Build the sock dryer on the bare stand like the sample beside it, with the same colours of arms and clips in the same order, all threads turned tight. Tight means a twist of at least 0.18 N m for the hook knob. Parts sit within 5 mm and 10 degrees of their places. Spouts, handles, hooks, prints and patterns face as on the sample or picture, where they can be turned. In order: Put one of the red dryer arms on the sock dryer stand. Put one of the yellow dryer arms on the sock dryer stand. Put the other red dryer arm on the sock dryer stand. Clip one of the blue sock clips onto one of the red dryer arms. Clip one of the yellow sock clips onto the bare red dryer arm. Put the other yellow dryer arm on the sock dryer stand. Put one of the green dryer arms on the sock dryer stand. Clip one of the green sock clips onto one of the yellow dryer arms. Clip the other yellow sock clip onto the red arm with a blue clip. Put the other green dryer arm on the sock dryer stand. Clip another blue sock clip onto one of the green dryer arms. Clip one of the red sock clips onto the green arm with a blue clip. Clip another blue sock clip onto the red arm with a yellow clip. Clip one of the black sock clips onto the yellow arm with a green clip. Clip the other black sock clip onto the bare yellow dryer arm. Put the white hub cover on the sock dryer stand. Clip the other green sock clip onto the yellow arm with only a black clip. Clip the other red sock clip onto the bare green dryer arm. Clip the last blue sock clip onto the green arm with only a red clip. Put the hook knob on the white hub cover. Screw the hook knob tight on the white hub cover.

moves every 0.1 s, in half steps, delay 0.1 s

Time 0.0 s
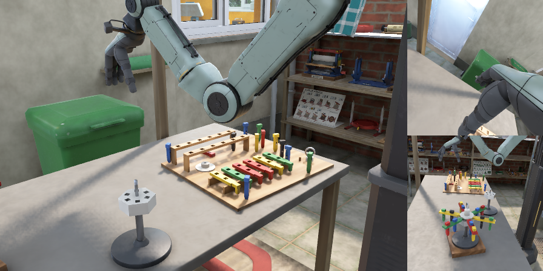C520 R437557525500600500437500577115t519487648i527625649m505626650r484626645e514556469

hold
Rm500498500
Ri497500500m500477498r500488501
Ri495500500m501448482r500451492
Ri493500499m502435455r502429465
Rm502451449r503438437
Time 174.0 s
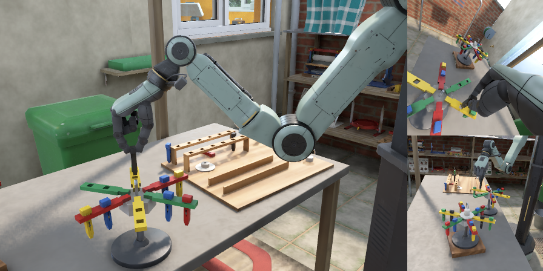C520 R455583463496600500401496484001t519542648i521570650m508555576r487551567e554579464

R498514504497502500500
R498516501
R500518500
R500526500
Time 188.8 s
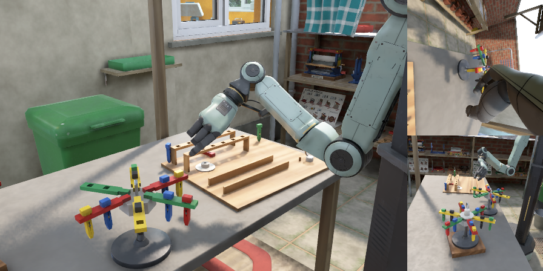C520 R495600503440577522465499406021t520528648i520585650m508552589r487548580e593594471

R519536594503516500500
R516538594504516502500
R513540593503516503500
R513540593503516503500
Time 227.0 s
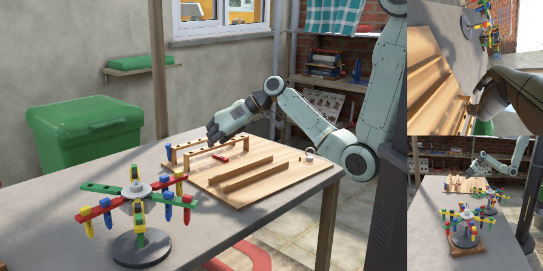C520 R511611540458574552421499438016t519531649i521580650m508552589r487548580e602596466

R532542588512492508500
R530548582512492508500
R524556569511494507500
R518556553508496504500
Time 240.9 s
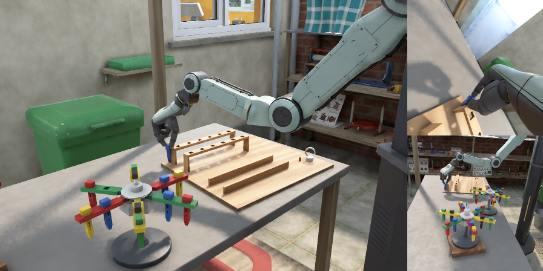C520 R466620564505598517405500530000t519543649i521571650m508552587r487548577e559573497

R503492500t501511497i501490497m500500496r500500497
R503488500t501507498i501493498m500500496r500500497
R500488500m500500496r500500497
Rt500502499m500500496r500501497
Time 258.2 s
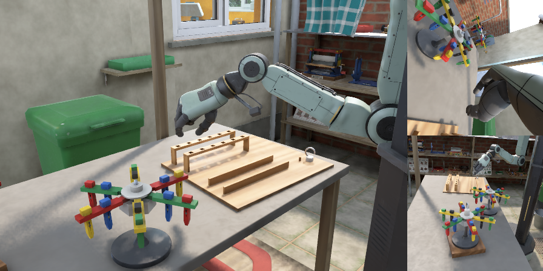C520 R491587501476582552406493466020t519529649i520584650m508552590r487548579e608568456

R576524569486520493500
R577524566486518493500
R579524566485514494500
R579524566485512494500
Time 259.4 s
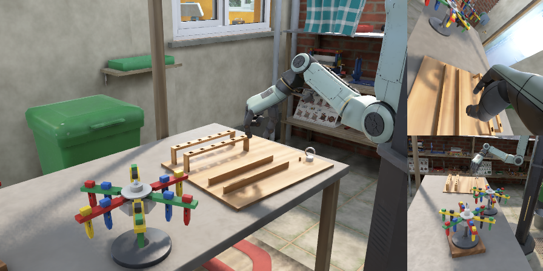C520 R546604541494598520401496490020t519529649i520584650m508552590r487548579e608568459

R589528556476488494500
R589528556477486491500
R586528553475484489500
R581526550477482491500
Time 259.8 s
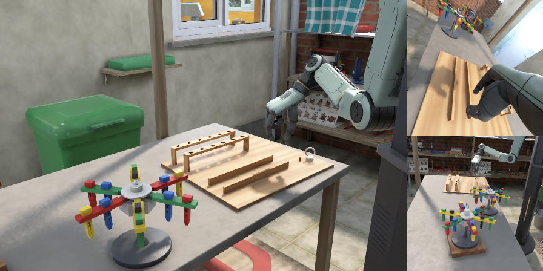C520 R566611552497600501402497482020t519529649i520584650m508552590r487548579e607566477

R574526545479484491500
R566526538481486490500
R561526535484486490500
R551530530486488493500
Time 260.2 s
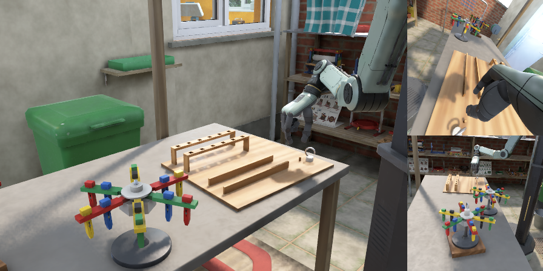C520 R584617561503599484404498471020t519529649i520584650m508552590r487548579e610559498

R539534525489490493500
R534536521492492494500
R526534515495494494500
R514532507497496497500
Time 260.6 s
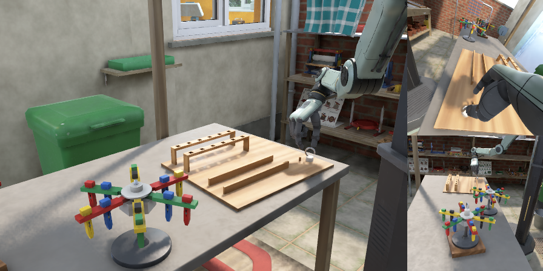C520 R594625566509596475407499463020t519529649i520584650m508552590r487548579e612550513

R504522502
hold
hold
hold
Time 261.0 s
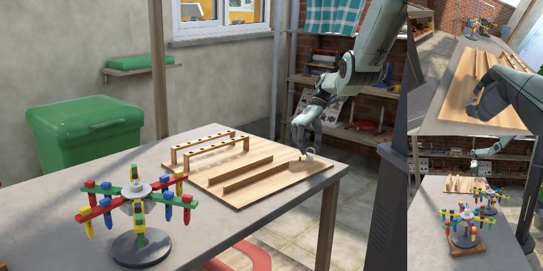C520 R596630567510596474408499462020t519529649i520584650m508552590r487548579e613547517

hold
R501510502
R501520502502500499500
R501522502
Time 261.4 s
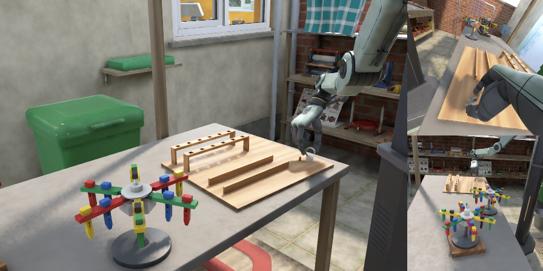C520 R596630567510596474408500462020t519529649i520584650m508552590r487548579e613547518

R502522499t500503500i500499500
R500520500t500507500i500496500
R500516500
R500508500t500506500i500496500
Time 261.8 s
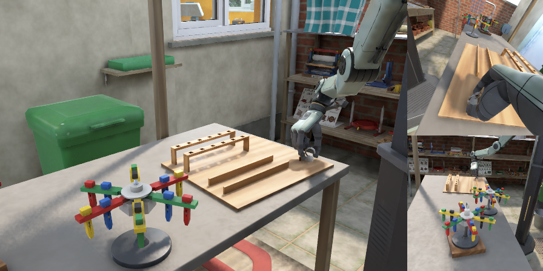C520 R596635567511596474408500462017t519531649i520583650m508552590r487548579e613545521

Rt500505500i501495500
R499502498t500502500i500498500
Rt500507498i501493499m500500499r500500499
Rt501515495i502487496m500500496r500500496
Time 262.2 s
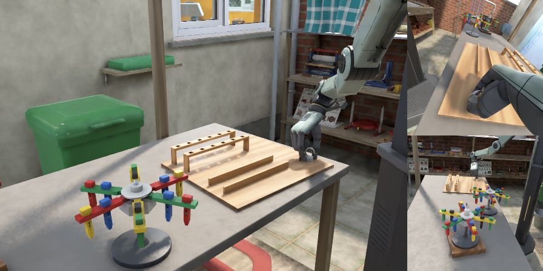C520 R596636567511596475408501462011t520535649i521580650m508552589r487548579e613544521

Rt502521493i503481494
R499500498m500500496r500500496
R499488498t501521493i502481494m500500496r500500497
R496474498t500514496i501487496r500500497
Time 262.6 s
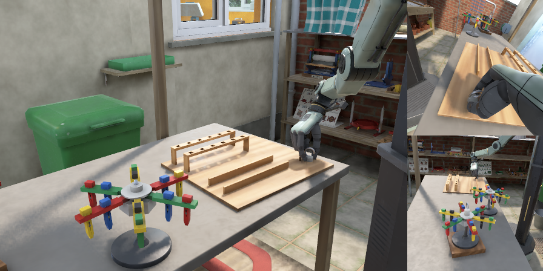C520 R596636567511596475408500462008t520538648i521578650m508552585r487549575e613544521

R485464492500506500500t500508498i501492498m500500496r500500497
R473460483500510500500t500511497i501490497m500500496r500501497
R465460477500512500500t500513497i502487497r500501497
R450462469498516501500t500515496i502485496m500500496r500501497
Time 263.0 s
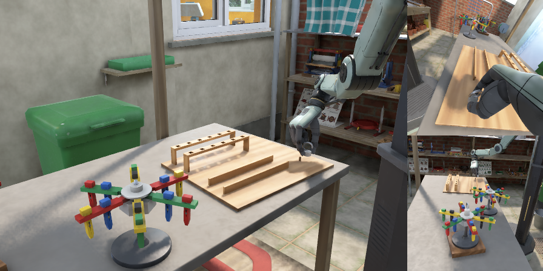C520 R593629565510596475406501465009t520537648i520579650m508552581r487549572e612550513

R438468461498522501500t501517495i503483495m500501497r500501497
R429472456498526501500t501519494i503481494
R419474450498528501500t501520494i503480494m500501498r500502499
R414474447498530501500
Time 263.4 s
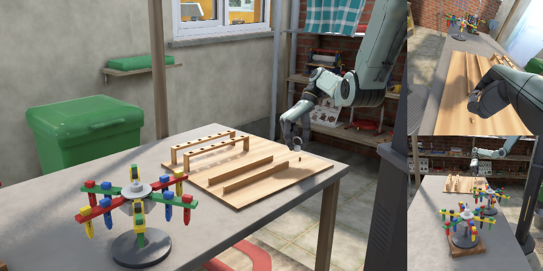C520 R580622557506596474402500480009t520538649i521578650m508553577r487550568e608559498

R414476444498532501500
R417476445500532503500
R415476443500530503500
R417476442498530501500
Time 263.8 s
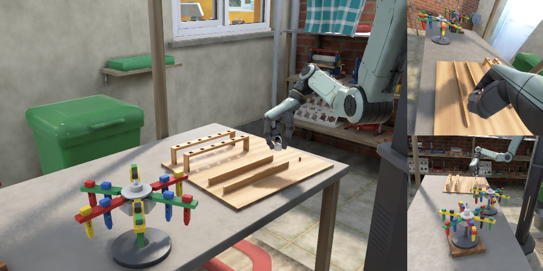C520 R560616546499596473400500504009t520538649i520578650m508554575r487552568e606565480

R419476440498532501500
R420476439500532503500
R420476436501532502500
R422476435501532502500
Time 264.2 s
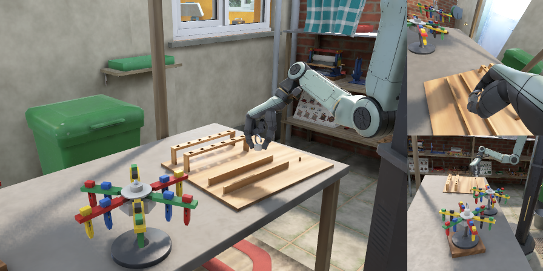C520 R542610533493596474404501527009t520538649i520578650m508554575r487552568e606567465

R423476434500532503500
R427476436500530503500
R433478439501528504500
R436480439501528504500
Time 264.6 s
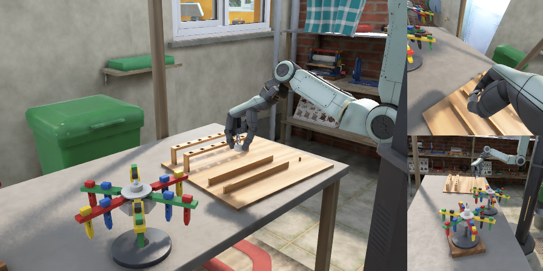C520 R525605519488596476413501549009t520538649i520578650m508554575r487552568e611568454

R438480439500526503500
R438478439500526503500
R441480440498526501500
R445480441500524500500
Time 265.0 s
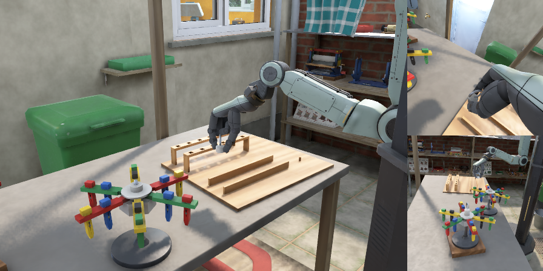C520 R508600504481596481427499568009t520538649i520578650m508554575r487552568e614568453

R447480440500524500500
R444480437500524503500
R445480434498524501500
R444478430498526501500
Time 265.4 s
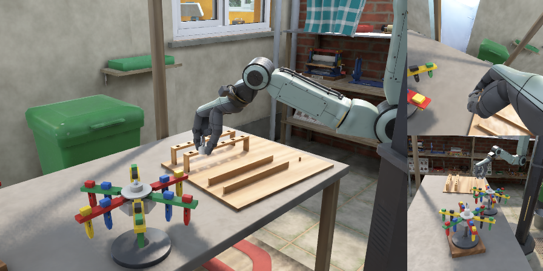C520 R497596492478596485439499579009t520538649i520578650m508554575r487552568e611568455

R441476427498528501500
R440478422497530500500
R440476420499530498500
R440476417500528500500
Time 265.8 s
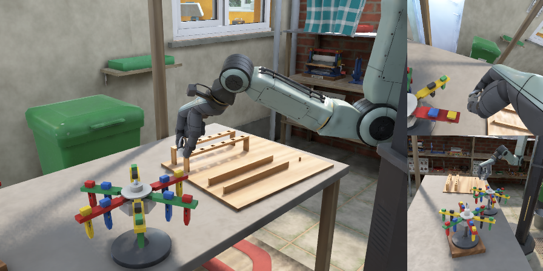C520 R484591476475596489458499591009t520538649i520578650m508554575r487552568e596567456

R442476416500528500500
R442478416499530498500
R442482416499530498500
R447496422500528500500
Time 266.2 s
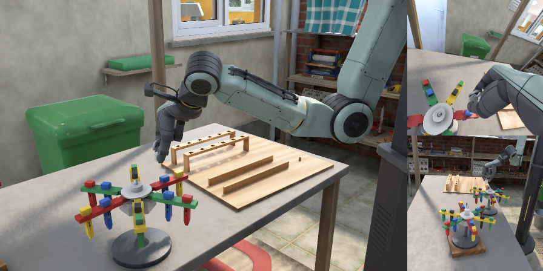C520 R470586458473596496480499598009t520538649i520578650m508554575r487552568e575562448

R452510431500524500500
R471522456499514498500
R490524482497506500500
R499516498
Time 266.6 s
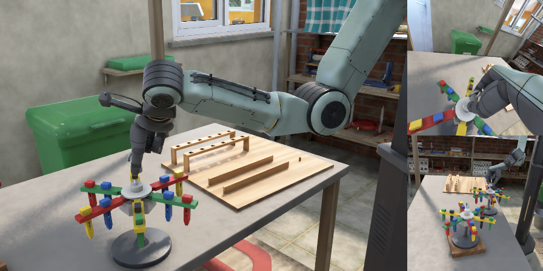C520 R460588443473596501498498600009t520538649i520578650m508554575r487552568e560553439

Rt501514496i502486496r499500499
Rt500508498i501491498
hold
hold
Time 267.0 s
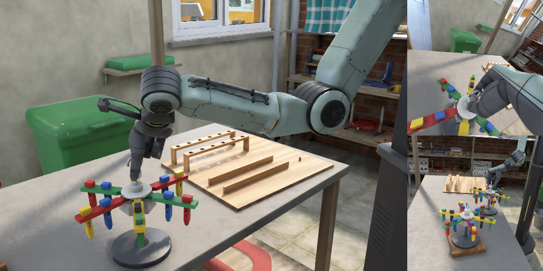C520 R460590443473596501499499600009t520538649i520578650m508554575r486552567e560553439

hold
hold
R502502499501496502500
R502502499501492502500
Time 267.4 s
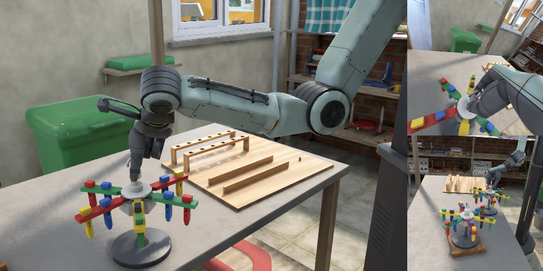C520 R460590443473596500498499600010t520537649i520579650m508554575r486552567e560553439

R502504499503490500500
R499504498503488500500
R499506498500490500500
R500508500
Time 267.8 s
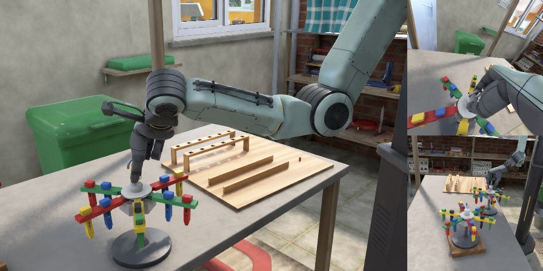C520 R460591442473596500491497600010t520537649i520579650m508554575r486552567e562555439

R500510500
R500510500
R501510502
R501508502
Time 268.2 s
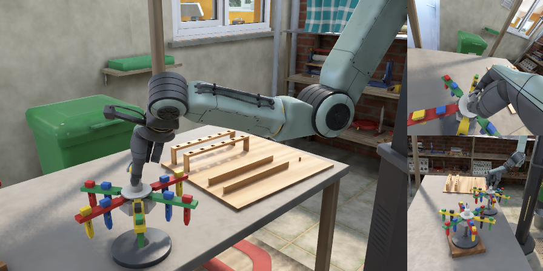C520 R460593442473596499489498599010t520537649i520579650m508554575r486552567e563555440

R500504500
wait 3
Rt500506498i501493498
R500498500t500502500i500498500
R500488500500498497500t500499500i500501500
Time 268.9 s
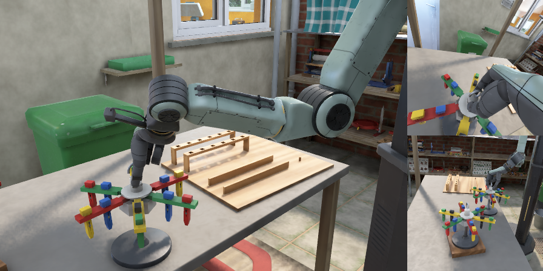C520 R460593443473596499489498599010t520537649i520579650m508554575r486552567e563555440

R499480498501498492500
R498476494501500483500t500499500
R497480490502500477500i500501500
R497486487502500477500t500494500i499503500m500499504r500499504
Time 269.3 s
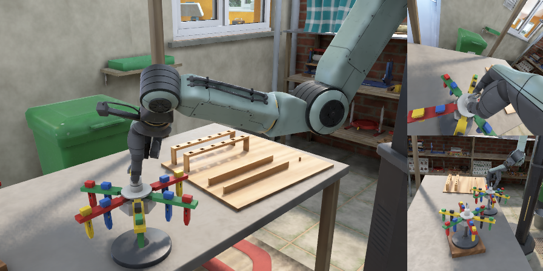C520 R460590442481598499488498599011t520536649i520580650m508554575r486552567e560553439

R500492487500498482500t500491500i499507500m500499507r501497507
R517496489501492489500t500491500i499507500m500501508r501497509
R533498490502484496500t500494500i500504500m500500508r501498508
R537502482502480499500m500500506
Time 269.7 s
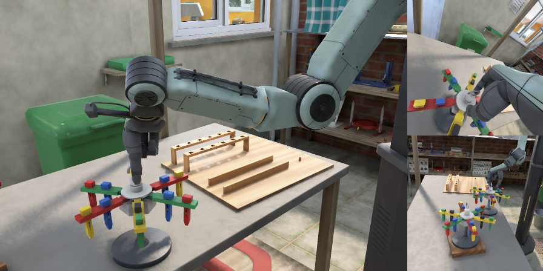C520 R463588439493600500481499598024t519527649i520588650m508553584r487548576e557551437

R529502473500480500500m500499505r500500503
R511500467500482500500m500500503r500500502
R496500467501482502500i500497500m500500502
R482502473503480500500i500496499
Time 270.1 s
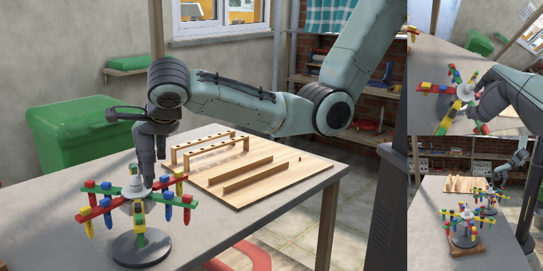C520 R466588432493600500467498594026t519526649i519590650m508552589r487548579e562554436

R474502485502480499500i500495499m500500501
R470500502500480500500
R470500517500480500500
R477502532500480500500
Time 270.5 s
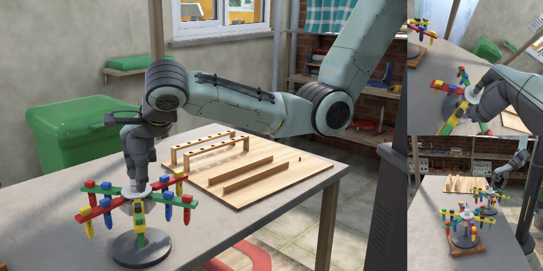C520 R461589431494600500453497588022t519526649i520583649m508552589r487548580e560553437

R489502540501480502500i499503501
R506502542501480502500i499504501
R522500539501480502500i499504501
R533500530501480502500i499504500
